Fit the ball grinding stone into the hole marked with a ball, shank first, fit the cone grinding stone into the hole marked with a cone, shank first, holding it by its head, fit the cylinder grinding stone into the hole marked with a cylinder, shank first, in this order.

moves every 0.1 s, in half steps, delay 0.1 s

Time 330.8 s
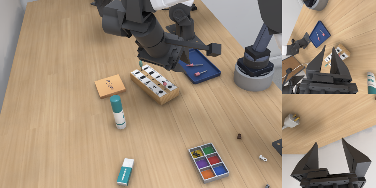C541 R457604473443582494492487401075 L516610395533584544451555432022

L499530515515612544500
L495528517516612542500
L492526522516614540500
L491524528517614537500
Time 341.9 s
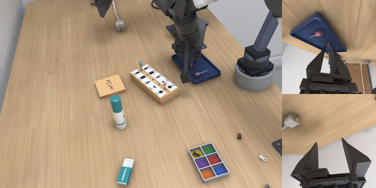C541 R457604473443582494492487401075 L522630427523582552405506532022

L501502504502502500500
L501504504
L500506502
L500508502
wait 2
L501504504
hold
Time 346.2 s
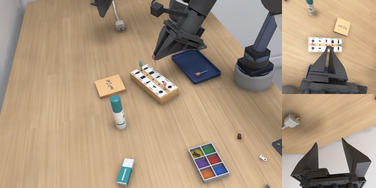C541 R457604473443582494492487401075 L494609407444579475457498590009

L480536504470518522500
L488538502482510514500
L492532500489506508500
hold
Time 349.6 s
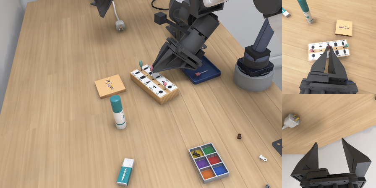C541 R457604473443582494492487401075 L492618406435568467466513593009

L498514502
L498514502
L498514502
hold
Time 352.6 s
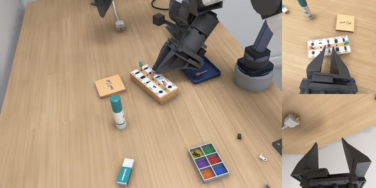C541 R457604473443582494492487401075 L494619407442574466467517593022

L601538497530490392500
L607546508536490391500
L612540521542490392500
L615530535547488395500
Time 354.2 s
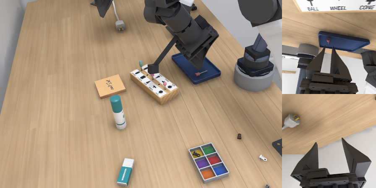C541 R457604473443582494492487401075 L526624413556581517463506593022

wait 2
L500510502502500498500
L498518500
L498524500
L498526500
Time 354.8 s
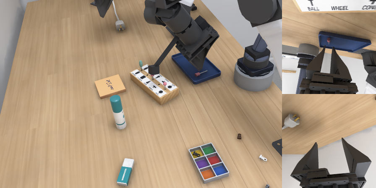C541 R457604473443582494492487401075 L526625413557580517463507593022

L498524502
L500520502502500500500
hold
L501510504
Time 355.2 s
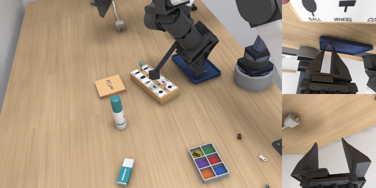C541 R457604473443582494492487401075 L526628412557580517463507593022

hold
hold
hold
hold
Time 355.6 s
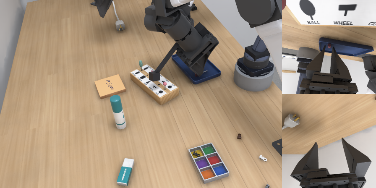C541 R457604473443582494492487401075 L526629412557580517463507593022

hold
L500506502
L501508504502500498496
hold
L499508504
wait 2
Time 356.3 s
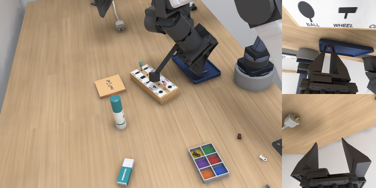C541 R457604473443582494492487401075 L526629412558580517463507593018

hold
L501502504502500500495
hold
hold
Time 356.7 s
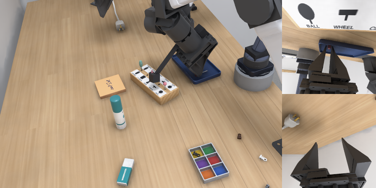C541 R457604473443582494492487401075 L526630412558580517463508593013

hold
L500502502502500500488
hold
hold
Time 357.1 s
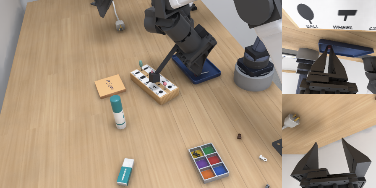C541 R457604473443582494492487401075 L526630412558580517463507593009

hold
L498502502
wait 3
L487486505502502508500
L469472508500504520500
L436456506492508542500
L406446498482512567500
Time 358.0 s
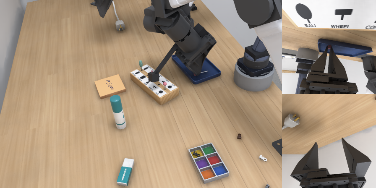C541 R457604473443582494492487401075 L524628414555582518463504593009

L386446487470512585500
L373452476460510599500
L370452468453506605500
L369448464454502609500
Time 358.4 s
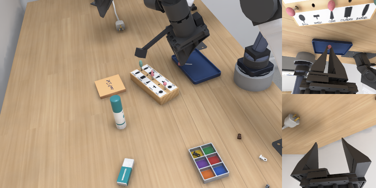C541 R457604473443582494492487401075 L513622415529595510468500595009

L372436472456498612500
L380426478461494613500
L394420488467492614500
L408420497473492611500
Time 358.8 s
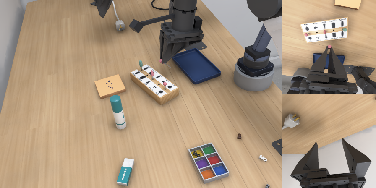C541 R457604473443582494492487401075 L497615412477597487470505595009

L427438504479492602500
L447464508486492588500
L467502506490494565500
L480530502
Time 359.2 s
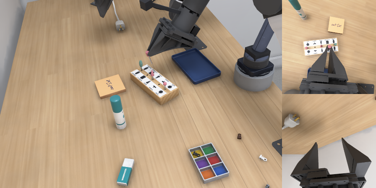C541 R457604473443582494492487401075 L490609412443579477468504595009

L489536498499496527500
L493530497499498515500
L494516499
hold
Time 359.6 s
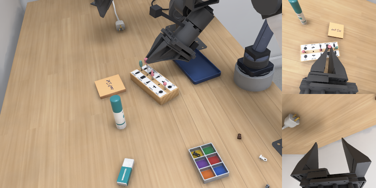C541 R457604473443582494492487401075 L488615411432568473466503594009

hold
hold
hold
L498502500501498504500
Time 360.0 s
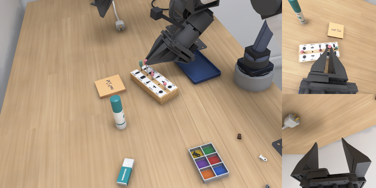C541 R457604473443582494492487401075 L488615411431567473466502594009

L496504503
L497504505503498504500
hold
L497500505
hold
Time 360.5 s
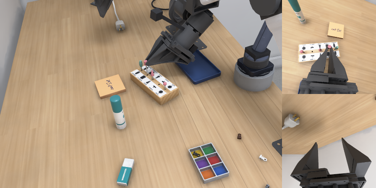C541 R457604473443582494492487401075 L488616412431567473466502594009

L496500503501500504500
hold
hold
hold
hold
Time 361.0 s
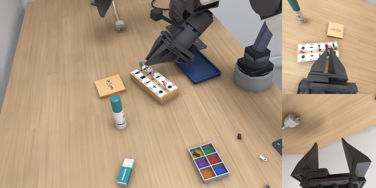C541 R457604473443582494492487401075 L488616412431567474466501594009

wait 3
L500500498501500504500
L502504498
L502508498
L500508500501500504500
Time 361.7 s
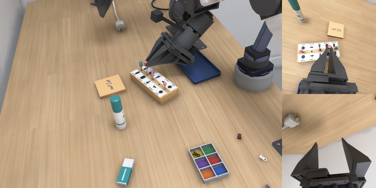C541 R457604473443582494492487401075 L488617412431567474466501594009

L496506503
L496508503
L496510503
L498514500
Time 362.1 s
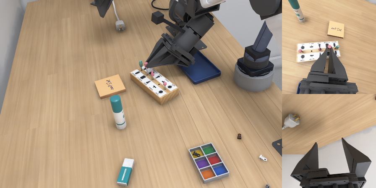C541 R457604473443582494492487401075 L488618412430567474466501594009

L500514500498500500500
L500512498
hold
hold
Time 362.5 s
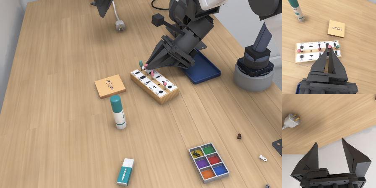C541 R457604473443582494492487401075 L488620412430567474466501594009

hold
L500506500
L500510502500500500500
L500514502
L500514500
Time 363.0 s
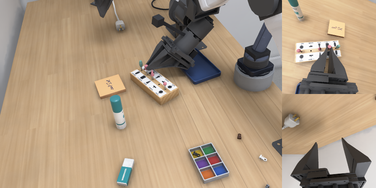C541 R457604473443582494492487401075 L488621412430567474466501594009

L500514500
L500514500
L500512500498500500500
hold
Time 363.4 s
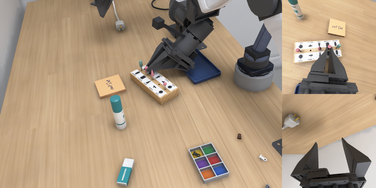C541 R457604473443582494492487401075 L488622412430566474466501594009

hold
L500508502500500498510
hold
hold
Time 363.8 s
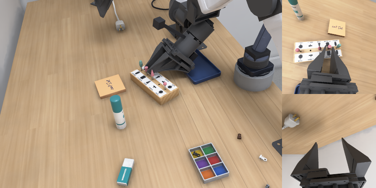C541 R457604473443582494492487401075 L488622412429566473466501594019

hold
L502506500
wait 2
L507490497497500496500
L513470493495500495500
L515442491493500493500
L514418489
L510408488
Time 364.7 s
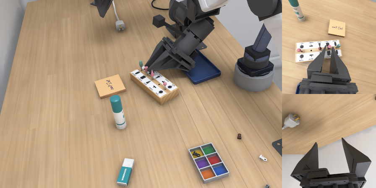C541 R457604473443582494492487401075 L488619412430566473466502594019

L506412487495500495530
L502424489497500496500
L498438492499500496500
L499458494
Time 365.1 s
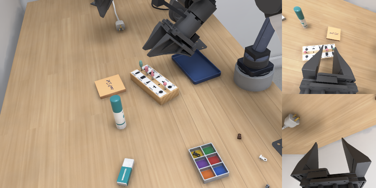C541 R457604473443582494492487401075 L488605412430566473466502594045

hold
hold
hold
hold
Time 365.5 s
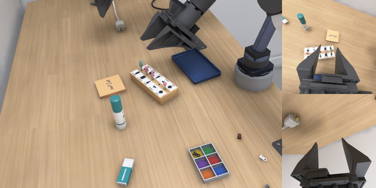C541 R457604473443582494492487401075 L488600411430566473466502594049

hold
hold
hold
hold
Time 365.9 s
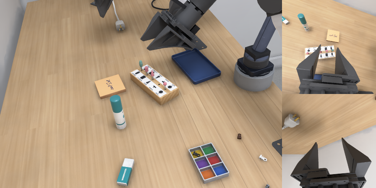C541 R457604473443582494492487401075 L488600411430566473466502594049

hold
hold
hold
hold
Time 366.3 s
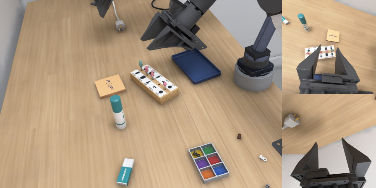C541 R457604473443582494492487401075 L488600411430566473466502594049

done
